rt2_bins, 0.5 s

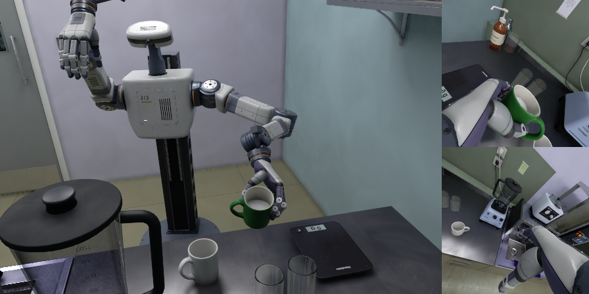R 625 -33 548, 0 0 -100, 100 0 0, 96, tips 15 -12 123, 21 106 124, 4 106 125, -13 107 122, -28 104 102. L 735 392 186, 72 -48 -49, -43 -87 22, 70, tips 15 -5 125, 20 -90 125, 3 -90 125, -13 -90 122, -28 -86 109. Camera 1524 359 733, -90 -7 -42, -5 100 -5

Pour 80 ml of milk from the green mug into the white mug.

0 128 128 128 128 128 128 0 128 128 128 128 128 128 128 128 128 128 128 128 128 128 128 134 55 124 121 158 114 107 128 128 128 128 128 128 128 128 128 128 128 128 128 128 128
